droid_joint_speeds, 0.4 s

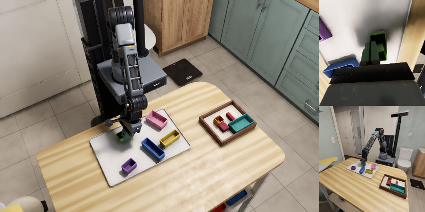R joints 19 22 115 -28 40 88, 444 -192 908, -1 -32 -95, -100 -7 3, 2. Torso joints 467. Base. Camera 1104 -433 1930, -54 34 -77, 53 85 0

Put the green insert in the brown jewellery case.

[-0.01, -0.12, -0.05, 0.09, 0.15, -0.10, 1.00, 0.000, 0.000, 0.000, 0.000]
